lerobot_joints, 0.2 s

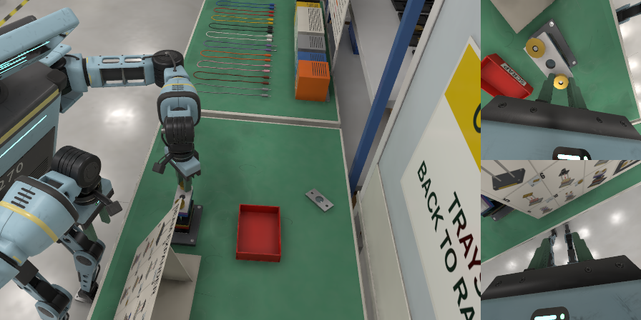R joints 118 32 -80 115 -79 99 85, 406 -107 246, 0 0 -100, -1 -100 0, 44. L joints 110 35 -86 100 -91 93 122, 500 157 158, 0 0 -100, -84 54 0, 25. Torso joints 445. Base. Camera 874 -534 1041, -20 68 -71, 95 32 4
{"right_j1.pos": 118.5, "right_j2.pos": 32.4, "right_j3.pos": -80.4, "right_j4.pos": 115.2, "right_j5.pos": -79.5, "right_j6.pos": 99.3, "right_j7.pos": 85.0, "right_grip.pos": 40, "left_j1.pos": 110.1, "left_j2.pos": 35.5, "left_j3.pos": -86.4, "left_j4.pos": 99.6, "left_j5.pos": -90.9, "left_j6.pos": 92.6, "left_j7.pos": 121.5, "left_grip.pos": 23, "t1.pos": 444.8, "forward.pos": 0.0, "left.pos": 0.0, "turn_left.pos": 0.0}

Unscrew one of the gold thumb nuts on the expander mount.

{"right_j1.pos": 118.5, "right_j2.pos": 32.4, "right_j3.pos": -80.4, "right_j4.pos": 115.2, "right_j5.pos": -79.5, "right_j6.pos": 99.3, "right_j7.pos": 84.9, "right_grip.pos": 40, "left_j1.pos": 110.0, "left_j2.pos": 35.3, "left_j3.pos": -86.3, "left_j4.pos": 99.2, "left_j5.pos": -90.8, "left_j6.pos": 92.9, "left_j7.pos": 150.3, "left_grip.pos": 19, "t1.pos": 444.9, "forward.pos": 0.2, "left.pos": -0.2, "turn_left.pos": 0.0}
